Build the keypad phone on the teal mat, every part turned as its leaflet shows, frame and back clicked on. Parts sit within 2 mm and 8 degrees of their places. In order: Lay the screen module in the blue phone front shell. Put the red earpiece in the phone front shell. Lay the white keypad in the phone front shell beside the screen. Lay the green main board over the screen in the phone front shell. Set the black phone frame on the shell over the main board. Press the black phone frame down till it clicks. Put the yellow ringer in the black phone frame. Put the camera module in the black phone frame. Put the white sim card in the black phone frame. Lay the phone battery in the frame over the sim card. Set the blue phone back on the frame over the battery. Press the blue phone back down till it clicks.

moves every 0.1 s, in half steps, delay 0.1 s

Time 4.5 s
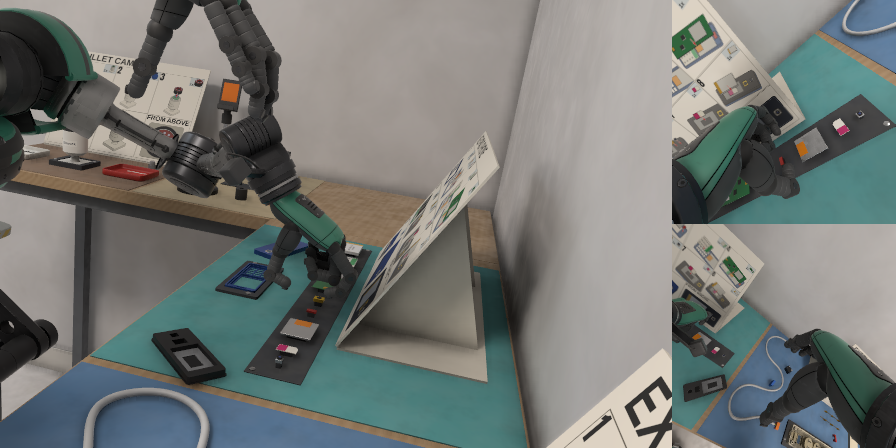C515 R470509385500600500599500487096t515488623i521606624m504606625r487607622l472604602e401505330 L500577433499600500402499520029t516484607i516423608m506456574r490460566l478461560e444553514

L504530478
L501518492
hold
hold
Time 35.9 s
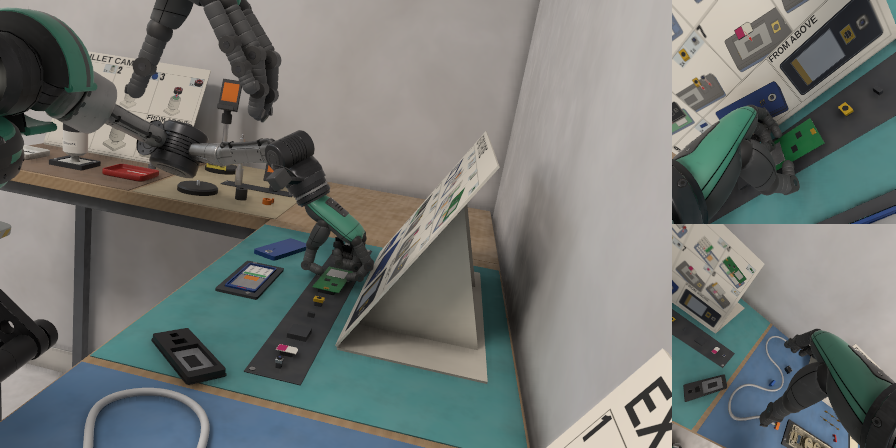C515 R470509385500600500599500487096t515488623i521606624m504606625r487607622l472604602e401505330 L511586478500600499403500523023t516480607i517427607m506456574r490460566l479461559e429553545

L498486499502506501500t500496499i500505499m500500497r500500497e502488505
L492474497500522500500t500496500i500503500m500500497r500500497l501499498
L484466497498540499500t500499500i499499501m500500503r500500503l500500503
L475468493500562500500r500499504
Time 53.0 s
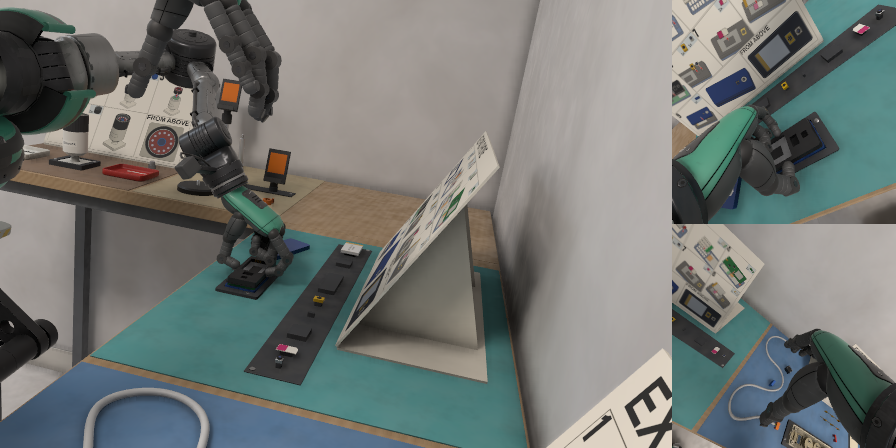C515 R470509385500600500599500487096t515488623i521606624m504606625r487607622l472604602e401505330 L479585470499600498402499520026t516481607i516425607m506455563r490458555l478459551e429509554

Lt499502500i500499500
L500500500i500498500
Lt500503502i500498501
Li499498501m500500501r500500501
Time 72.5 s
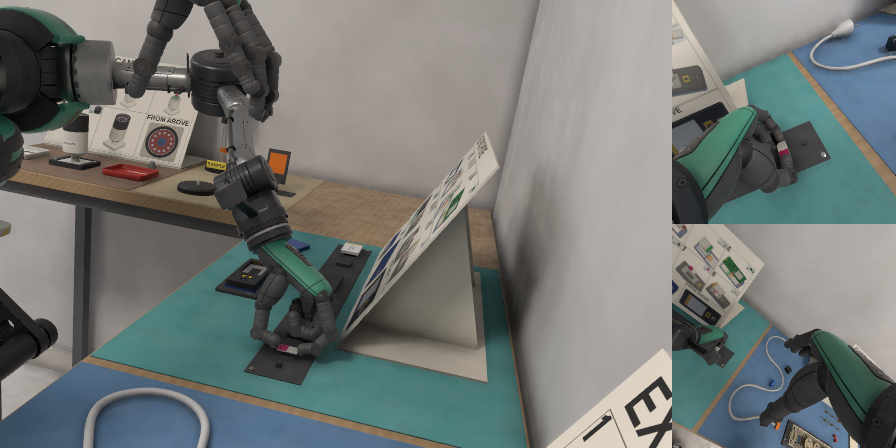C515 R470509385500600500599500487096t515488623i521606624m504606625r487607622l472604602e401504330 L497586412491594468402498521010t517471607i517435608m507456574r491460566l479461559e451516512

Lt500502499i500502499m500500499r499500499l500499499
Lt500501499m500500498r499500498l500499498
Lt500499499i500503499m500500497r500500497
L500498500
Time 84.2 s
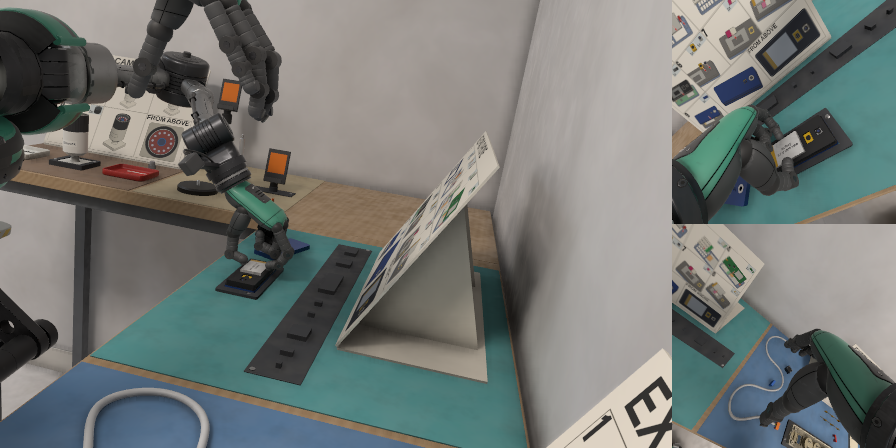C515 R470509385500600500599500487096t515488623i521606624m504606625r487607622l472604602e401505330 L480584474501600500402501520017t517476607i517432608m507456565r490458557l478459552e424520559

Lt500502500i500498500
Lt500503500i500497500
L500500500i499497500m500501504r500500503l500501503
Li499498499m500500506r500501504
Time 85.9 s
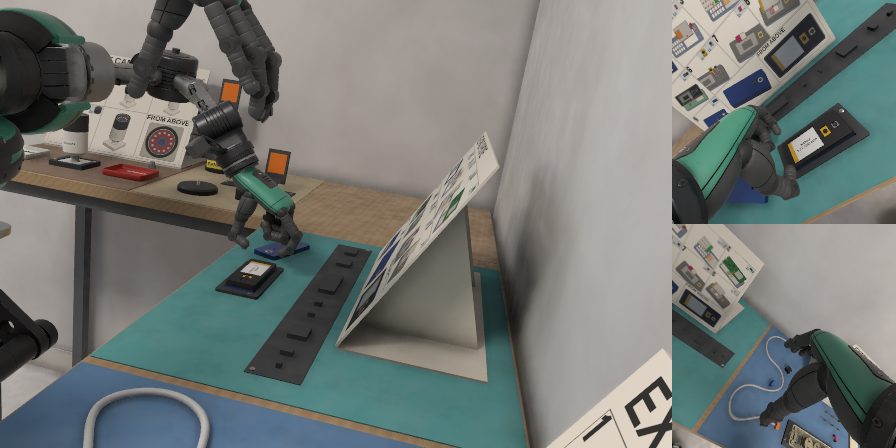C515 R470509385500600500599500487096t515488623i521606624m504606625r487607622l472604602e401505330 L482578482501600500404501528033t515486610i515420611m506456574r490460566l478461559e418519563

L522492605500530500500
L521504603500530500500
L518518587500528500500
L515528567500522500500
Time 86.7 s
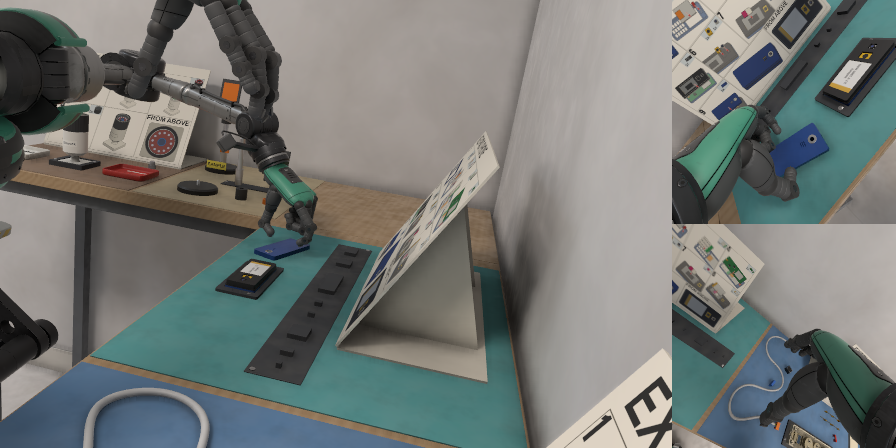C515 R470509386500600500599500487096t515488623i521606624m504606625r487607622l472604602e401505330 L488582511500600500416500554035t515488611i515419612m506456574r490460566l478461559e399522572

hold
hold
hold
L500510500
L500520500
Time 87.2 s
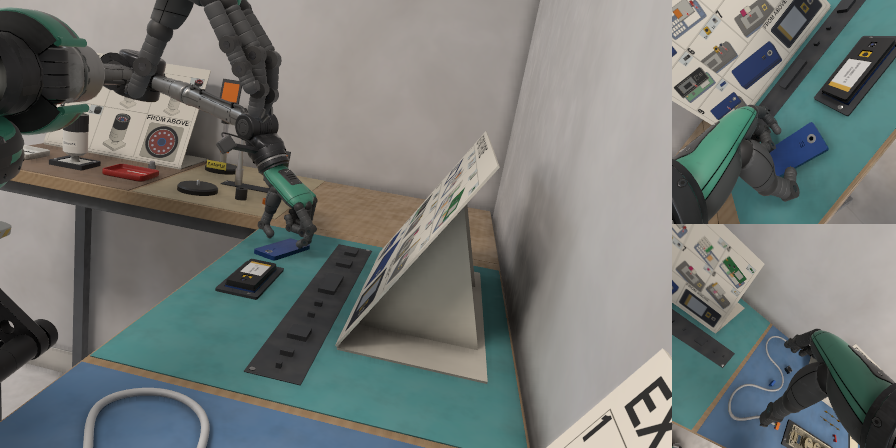C515 R470509386500600500599500487096t515488623i521606624m504606625r487607622l472604602e401505330 L488583511500600501416500554035t515488611i515419612m506456574r490460566l478461559e399522572

L500522500498500499500
L500516500t501497496i500503496
Lt501495496i501505496
L498502499i501505497
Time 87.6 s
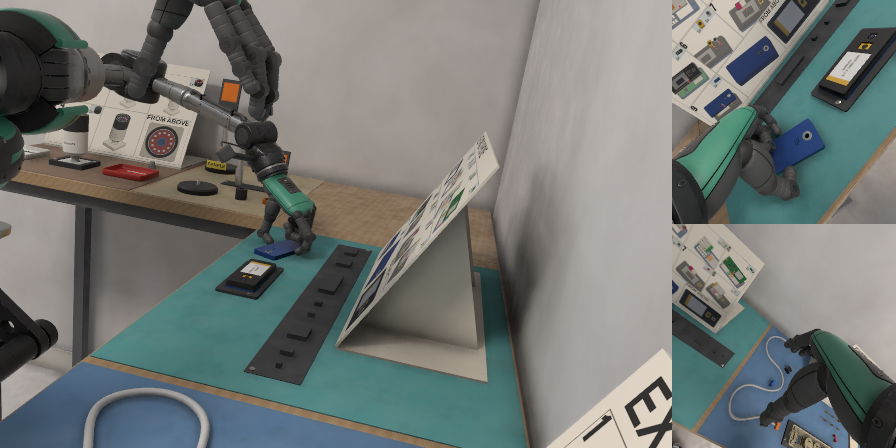C515 R470509386500600500599500487096t515488623i521606624m504606625r487607622l472604602e401505330 L488587511500600500416500554032t516486609i516421609m506456574r490460566l478461559e399522572

Lt501496498i501504499
Lt500499500i500501500
Lt500496499i500504499m500500499r500499499l501500499
L500498500m500500497r500500497l501499498
L500492500t500496499i500505499l501500497
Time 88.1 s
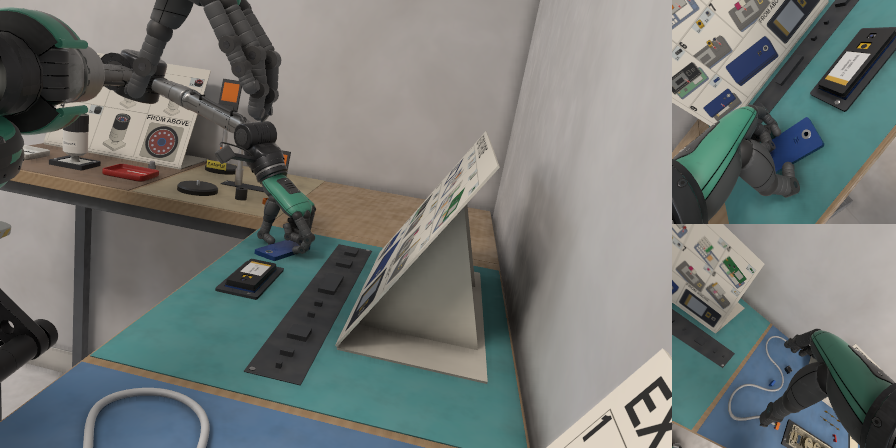C515 R470509386500600500599500487096t515488623i521606624m504606625r487607622l472604602e401505330 L488587510500600500416500554027t516482607i516424607m506456573r490460565l479461559e399523572

L499482496i501505499m500500497r500500497
L497464480500494500500t500496499m500500497l500500498
L492450457499488502500t500495499i501506498m500500497r500499498l500499498
L484450424499480502500
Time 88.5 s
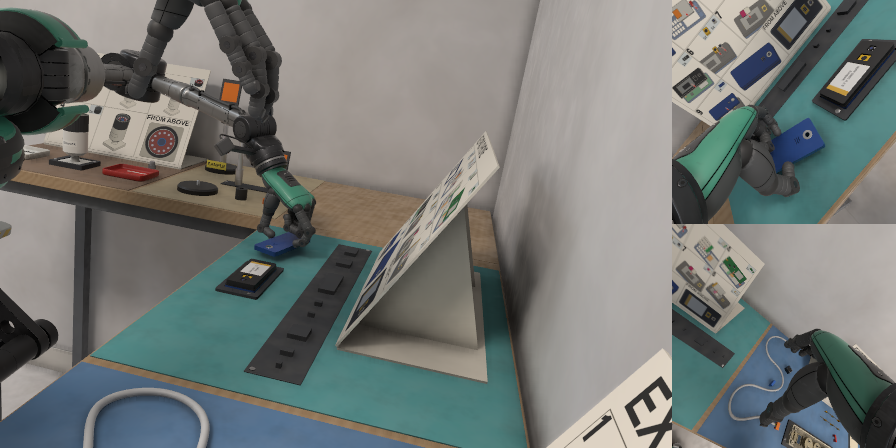C515 R470509386500600500599500487096t515488623i521606624m504606625r487607622l472604602e401505330 L487582508500600500415500552027t516482607i516424608m507456569r490460562l479460556e399522572

L477460396497474501500t500493499i501508498m500500497r500499497l500499498e552482485
L475478379496468501500
L475496379496468501500t501492498i501509498m500500497r500499497l500499498
L476516394496472501500
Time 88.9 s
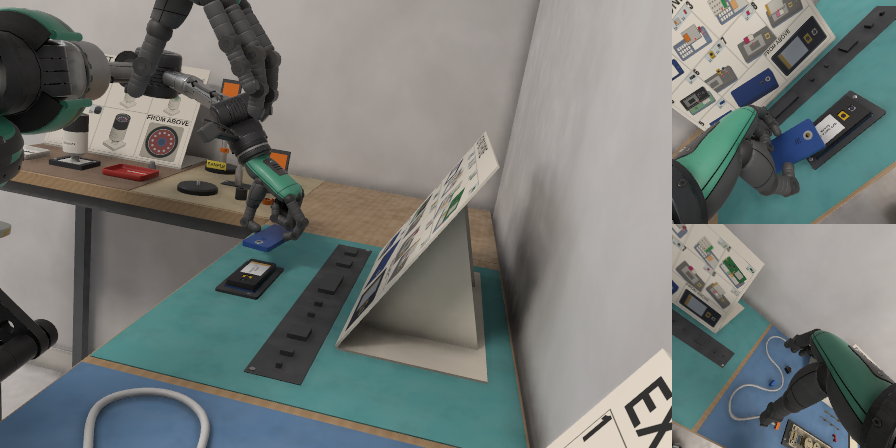C515 R470509385500600500599500487096t515488623i521606624m504606625r487607622l472604602e401505330 L483575486500600498406501535027t516482607i516425608m507456566r490459559l478459553e409519568

L483524417497478501500m500499498r500499498l500499498
L490528450497486501500
L493526476497492501500e526498480
L496516494e510498491
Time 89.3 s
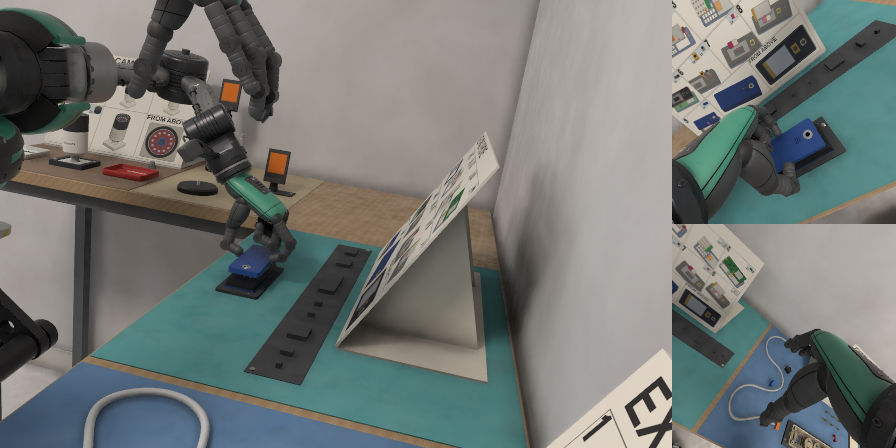C515 R470509385500600500599500487096t515488623i521606624m504606625r487607622l472604602e401505330 L479580471499600496402500522027t517482607i516424608m507455564r490458557l478458551e424519559

Lm500500499r500499499
L500500500
hold
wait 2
L499504502498502499500
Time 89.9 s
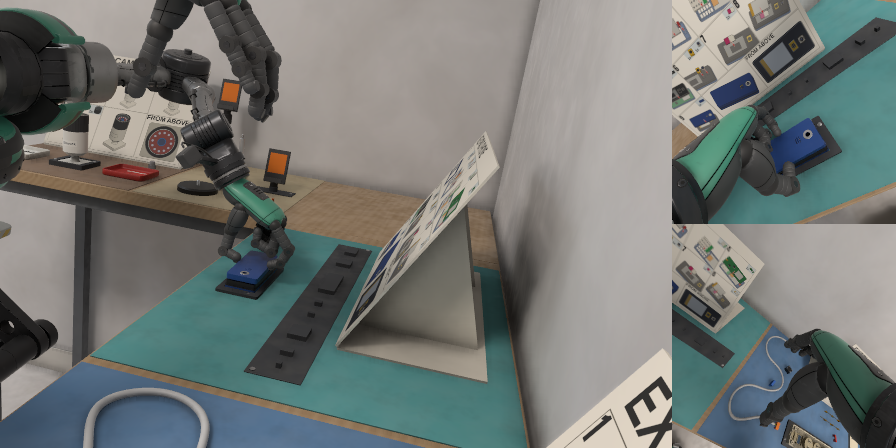C515 R470509385500600500599500487096t515488623i521606624m504606625r487607622l472604602e401505330 L479582470499600495402500521027t517482607i516424608m507455563r490457556l478458551e425519558

L499508504496504499500
L499510504
L500510500t499494499i501507498
Lt500498499i501502499
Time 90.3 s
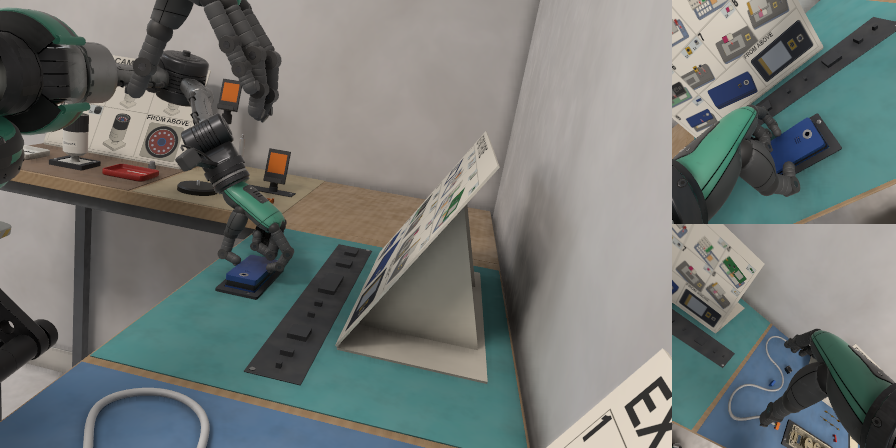C515 R470509386500600500599500487096t515488623i521606624m504606625r487607622l472604602e401505330 L479583471500600494403501523027t517482607i516424608m507455563r490457556l478458551e424519559

Lt500501500i500499500
hold
Lt499502501i499498500
Lt499503501i499496501m500500502r500501501l500501501
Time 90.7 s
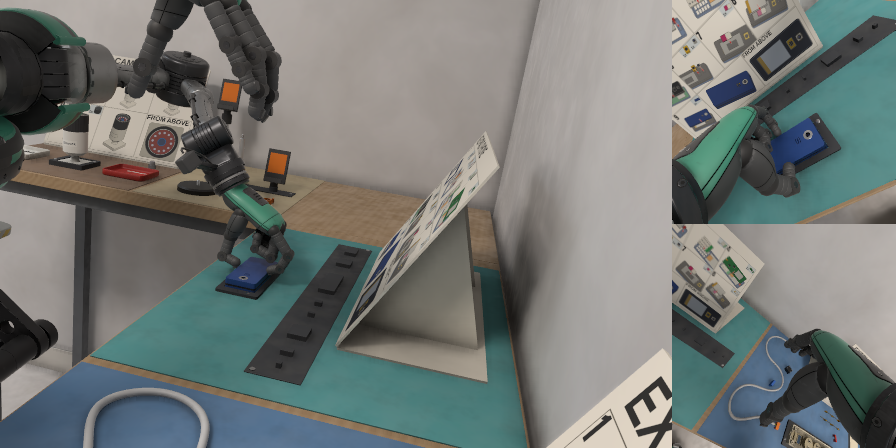C515 R470509385500600500599500487096t515488623i521606624m504606625r487607622l472604602e401505330 L479584471500600494403501523028t517483607i516424608m507455563r490457556l478458551e424520559

Li499497501m500501506r500500503l500500503
Lr500501504l500501504
Lm500500506r500502507l501503504
Lm500500506l501502504
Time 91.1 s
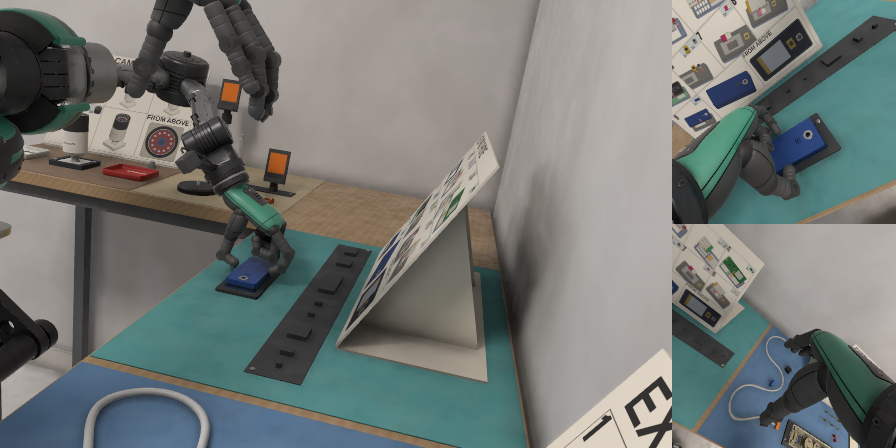C515 R470509385500600500599500487096t515488623i521606624m504606625r487607622l472604602e401505330 L479584471500600494403501523032t516485608i515420609m507456568r490458560l478459555e424520559

Lr500501505l501501504
Ll500500502
Ll500500502
L499498502
L500492500m500500501
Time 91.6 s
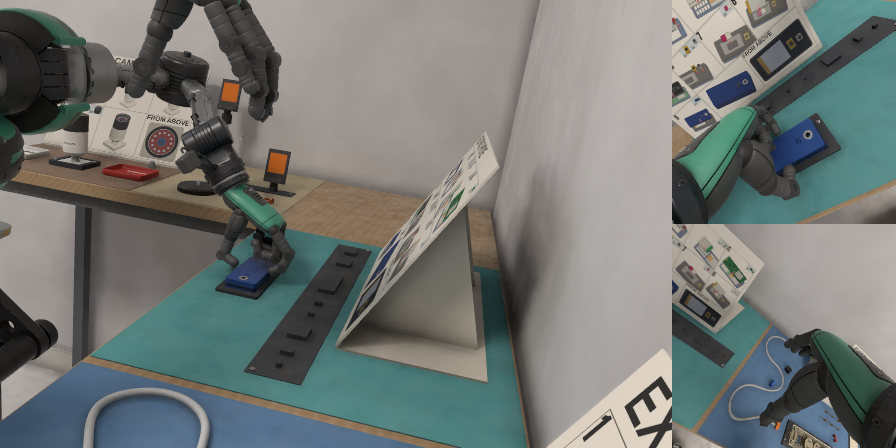C515 R470509385500600500599500487096t515488623i521606624m504606625r487607622l472604602e401505330 L479584471500600494403501523032t516485608i515420609m507456574r490460566l478461559e424520559

L500484500502500501500t500497499i500503499
L500486500506500500500t501492499i501508499
L500492500509500499500t502489499i502512499
L501498498507500498500t501492499i501506499
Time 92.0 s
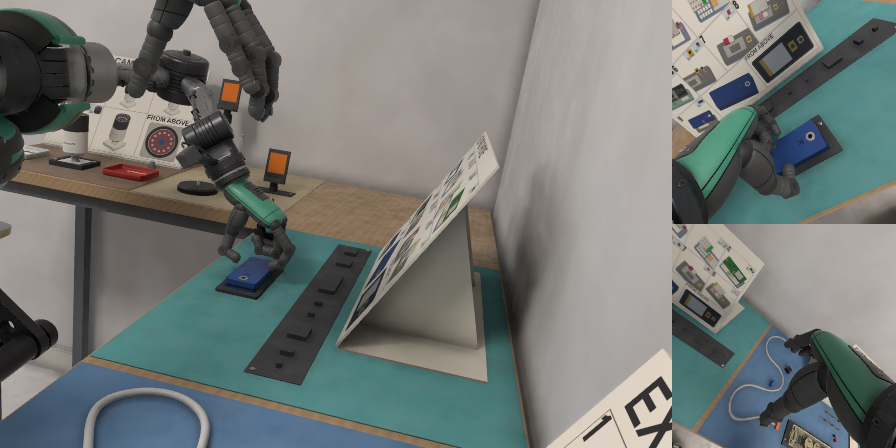C515 R470509386500600500599500487096t515488623i521606624m504606625r487607622l472604602e401505330 L479582471500600495403501523027t516482607i516424608m507456574r490460566l478461560e425519559

L501502498504500499500t500499500i501505500
L500506500503500499500t500502500
L500510500t500502500
L500514500t500497500
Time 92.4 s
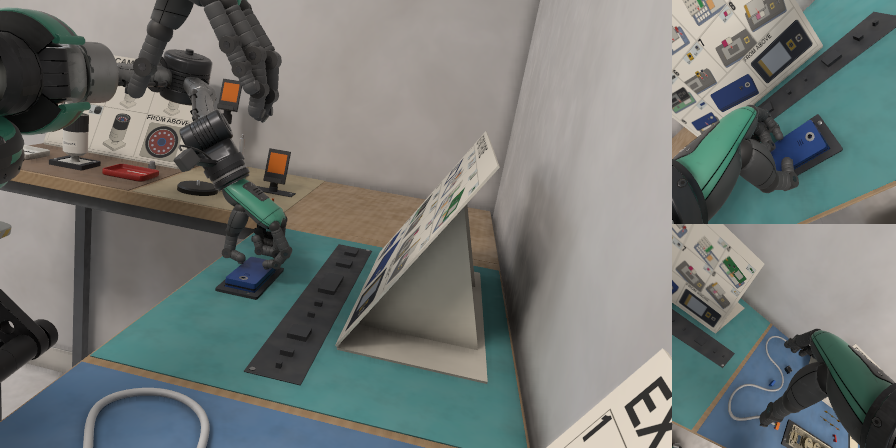C515 R470509385500600500599500487096t515488623i521606624m504606625r487607622l472604602e401505330 L479582471501600499403501523017t517476607i517432608m507456574r490460566l478461560e426519557

L500516500t500499499i500502499
L500518500t501494498i501507497m500500498r500500498l500500498
L499526502t501489496i502511495m500500497r500500497l501500497
L499530502t502487497i502511496m500500497
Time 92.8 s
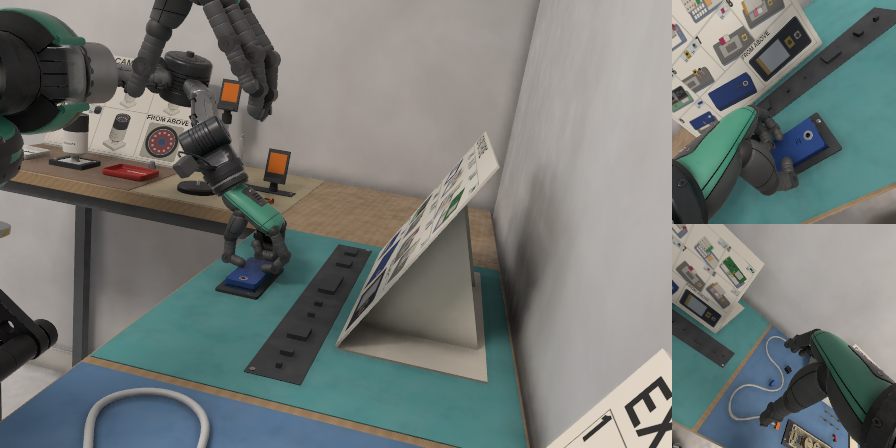C515 R470509386501600500599499487096t515488623i521606624m504606625r487607622l472604602e401505330 L479584471501600499403502523014t517475605i518435606m507456574r490460565l478461559e427520557

L501532503t502491499i501505499m500500497r500500497l501499497
L502530501t501496503i499498503m500500497r500500497
Lt501500504i499495504m500500497l500500498
Lt500502504i498494504m500500497r500500497l500500498
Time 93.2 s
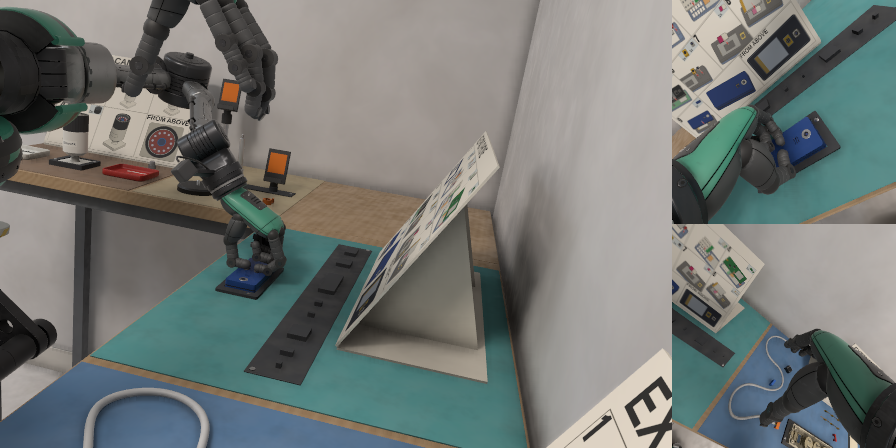C515 R469509386501600500599499487096t515488623i521606624m504606625r487607622l472604602e401505330 L479585470502600499403502523000t517465601i520444602m507456570r491460561l479460555e427520557

L501526503t500504505i498493505m500500497l500500498
L501514503t500506505i498493505m500500497r499499498l500499498
L501502503i498492505m500500499r499498500l500499500
L501492503m500500501r500499501l500500501
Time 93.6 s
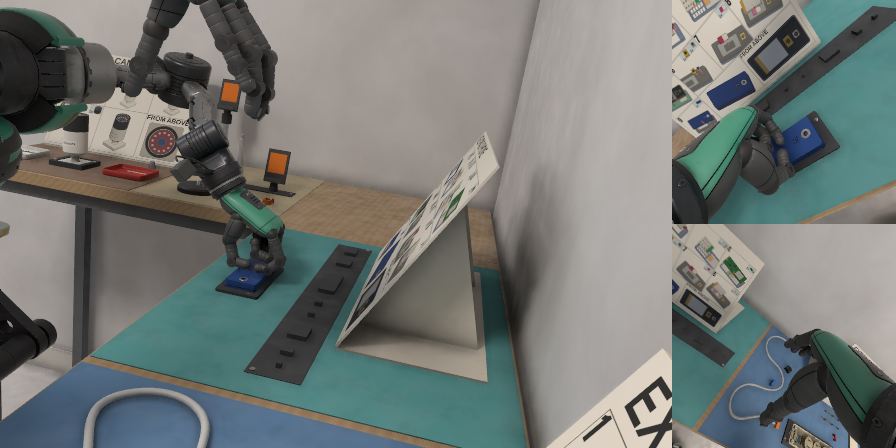C515 R469509386501600500599499487096t515488623i521606624m504606625r487607622l472604602e401505330 L479585470502600499403503523000t517464601i519443602m507456566r491460559l479460553e427520557

L499482502t501506503m500500503r500500502l500500502
L497478501i499497502m500500504r500501503l501501503e497484501
L498478499t500503501i499498501m500500506l500501502
L500486500i500498501m499500506r500500502l500500502
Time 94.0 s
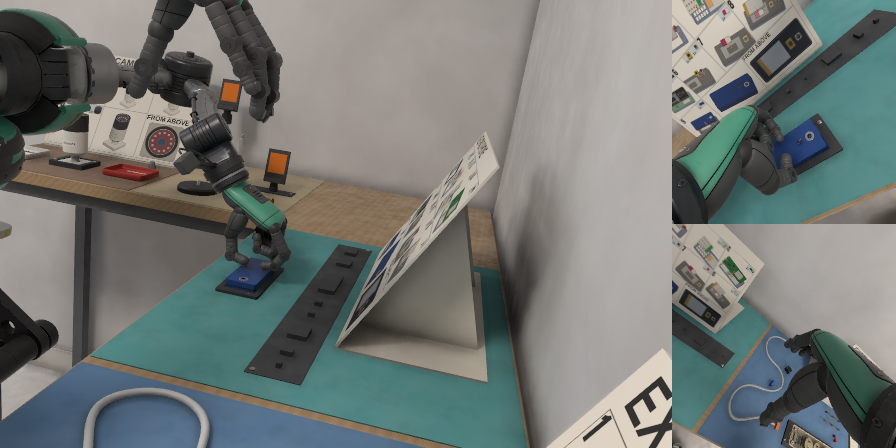C515 R470509386500600500599500487096t515488623i521606624m504606625r487607622l472604602e401505330 L479582471501600499403501523010t518471606i518435607m507456568r490459561l479460555e426519557

Lr500500502l500500502
Lm500500502r500500502
L500500500r500500502l500500502
L498498499r500500502
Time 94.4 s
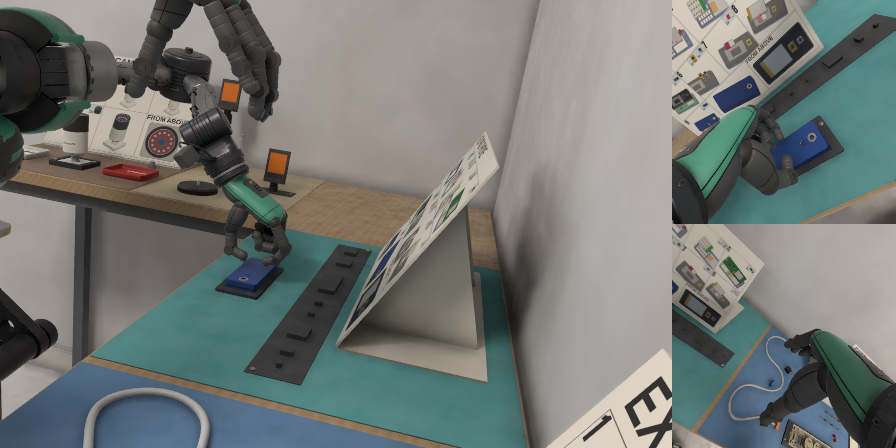C515 R470509385500600500599500487096t515488623i521606624m504606625r487607622l472604602e401504330 L479580471501600499403501523013t517473607i518433608m506457574r490459563l478460557e426518557

L498490499r500500502
L497478501t500503500i500498500
L495458507t499509502i499492500l501501501
L492440512t498513502i498487502
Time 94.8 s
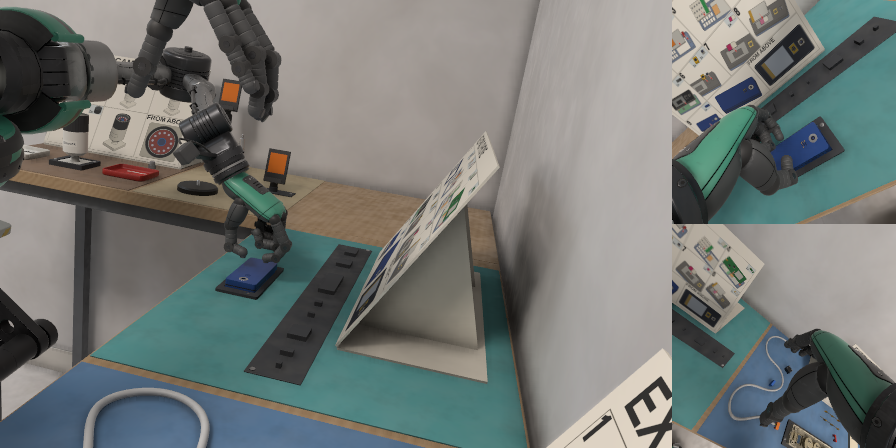C515 R470509385500600500599500487096t515488623i521606624m504606625r487607622l472604602e401504330 L479578471501600499403501523014t517473607i518433608m506457574r490459566l478460559e426517558

L482422521t497514508i498486508
L475410529t498510507i498490508
L471408534t499505505
L470416536t499502502i500499501
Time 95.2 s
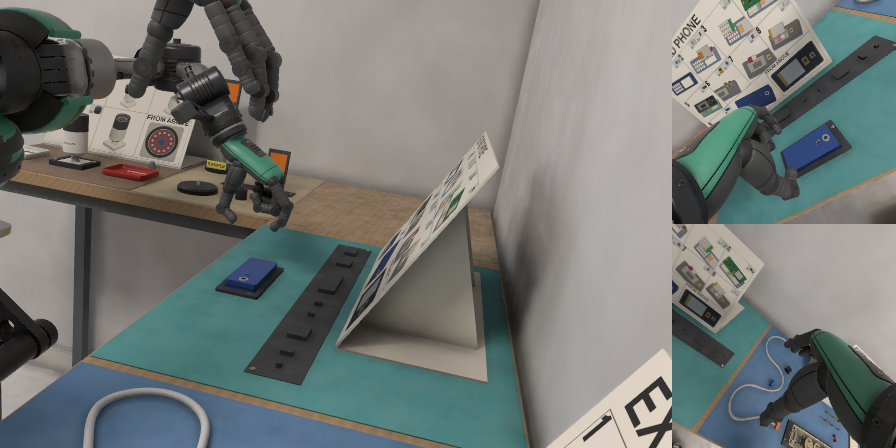C515 R470509385500600500599500487096t515488623i521606624m504606625r487607622l472604602e401504330 L476563475501600499403501522038t515489614i515417615m506457574r490459566l479461560e420514562

L476434532501500503500t500500501
L481454523t501500500
L490476511
L496490505
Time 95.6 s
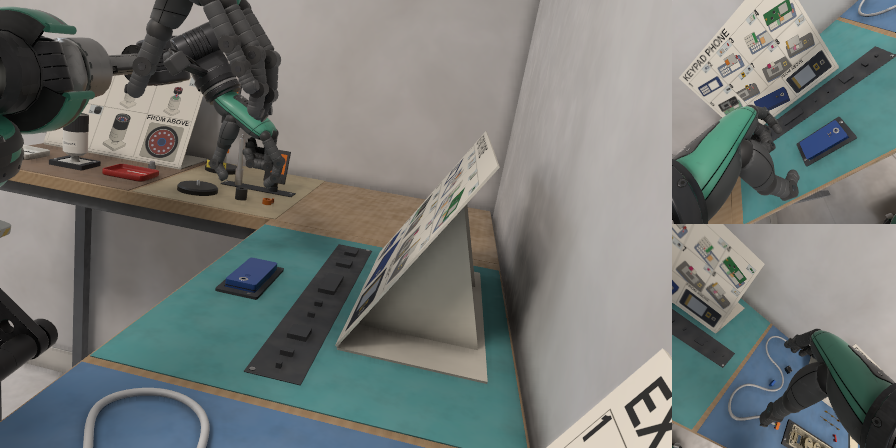C515 R470509386500600500599500487096t515488623i521606624m504606625r487607622l472604602e401504330 L471549481501600499403501522040t515491616i515416616m506457574r490459566l479461560e412513566

hold
hold
hold
hold
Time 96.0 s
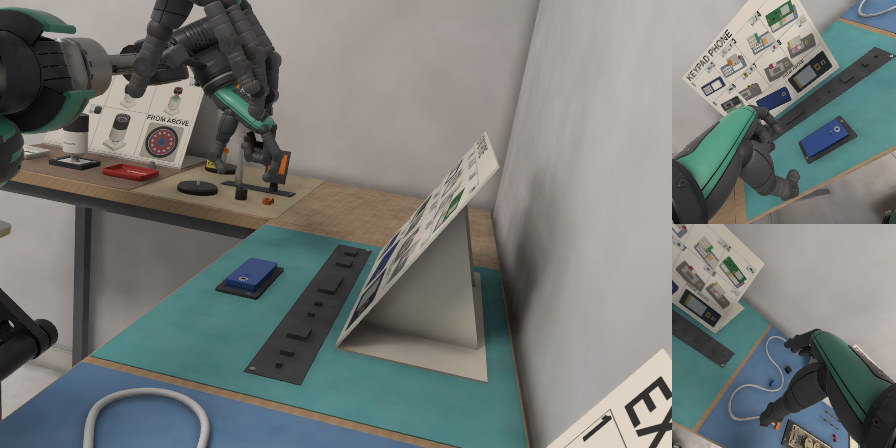C515 R470509385500600500599500487096t515488623i521606624m504606625r487607622l472604602e401504330 L470548482500600500403500523040t515491615i515416616m506457574r490459566l479461560e412512566

hold
hold
hold
hold
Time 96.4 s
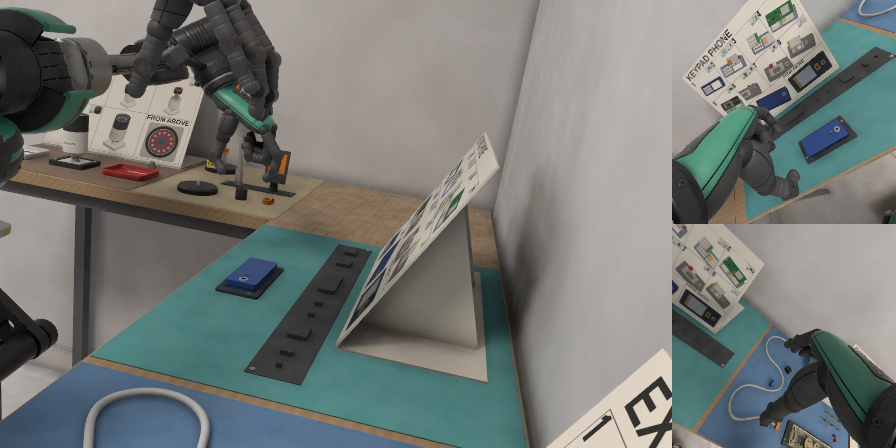C515 R470509385500600500599500487096t515488623i521606624m504606625r487607622l472604602e401504330 L470548482500600500403500522040t515491615i515416616m506457574r490459566l479461560e412512566

hold
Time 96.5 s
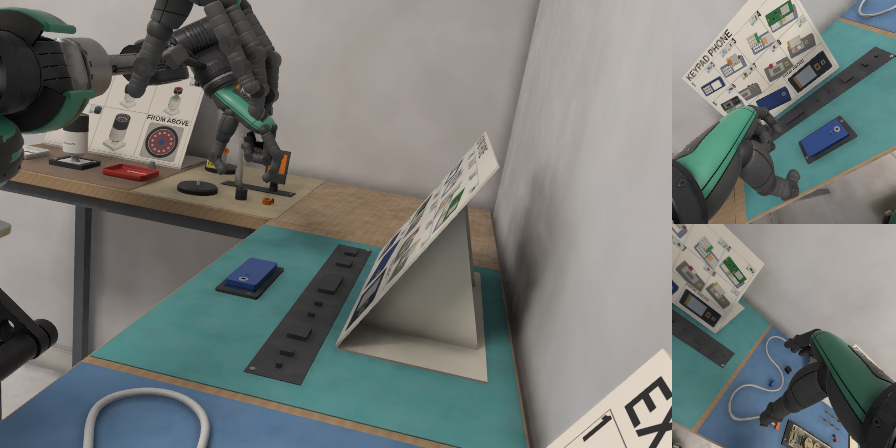C515 R470509385500600500599500487096t515488623i521606624m504606625r487607622l472604602e401504330 L470548482500600500403500522040t515491615i515416616m506457574r490459566l479461560e412512566

hold
hold
hold
L500500500
done
